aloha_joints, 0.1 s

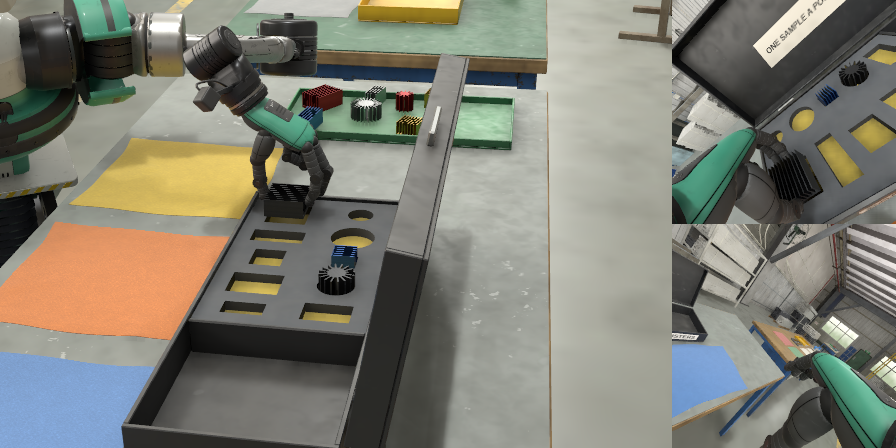R joints 20 111 41 125 87 -68 53, 499 -250 315, 43 0 -90, 90 0 43, 96, tips 15 -12 123, 21 106 124, 4 106 125, -13 107 122, -28 104 102. L joints 99 71 -66 115 56 -110 89, 529 365 83, -2 0 -100, -55 -84 1, 51, tips 15 -12 124, 24 -78 125, 6 -78 125, -10 -42 56, -22 -41 51. Torso joints 119. Base. Camera 1809 -104 719, -82 35 -45, 39 92 -1
[1.726, 1.232, -1.160, 2.013, 0.982, -1.916, 1.558, 0.53, 0.015, -0.012, 0.124, 0.024, -0.078, 0.125, 0.006, -0.078, 0.125, -0.010, -0.042, 0.056, -0.022, -0.041, 0.051, 0.346, 1.933, 0.724, 2.190, 1.514, -1.182, 0.921, 1.00, 0.015, -0.012, 0.123, 0.021, 0.106, 0.124, 0.004, 0.106, 0.125, -0.013, 0.107, 0.122, -0.028, 0.104, 0.102, 0.119, 0.000, 0.000, 0.000]

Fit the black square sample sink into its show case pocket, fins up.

[1.719, 1.237, -1.162, 2.016, 0.979, -1.908, 1.561, 0.37, 0.016, -0.035, 0.121, 0.023, -0.066, 0.123, 0.006, -0.066, 0.122, -0.011, -0.042, 0.056, -0.021, -0.041, 0.051, 0.346, 1.933, 0.724, 2.190, 1.514, -1.182, 0.921, 1.00, 0.015, -0.012, 0.123, 0.021, 0.106, 0.124, 0.004, 0.106, 0.125, -0.013, 0.107, 0.122, -0.028, 0.104, 0.102, 0.119, 0.000, 0.000, 0.000]
